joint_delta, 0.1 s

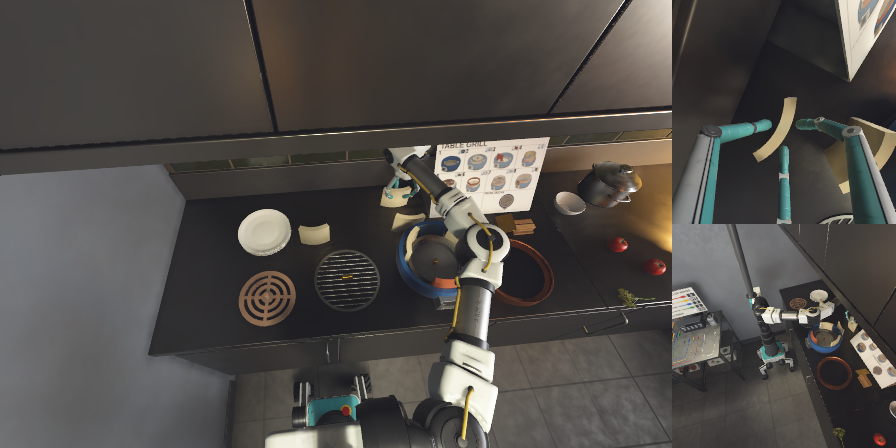R joints 99 33 -94 59 90 -85 -150, 780 -323 990, 14 -2 -99, -99 6 -14, 43, tips 0 -28 200, 24 14 200, -24 14 199. Torso joints 338. Base. Head -6 56. Camera 89 -15 1851, 55 -5 -83, -10 -100 0

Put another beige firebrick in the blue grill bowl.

R500501500501500500500478t500513500i489494500m510494500 B500500500 E500500
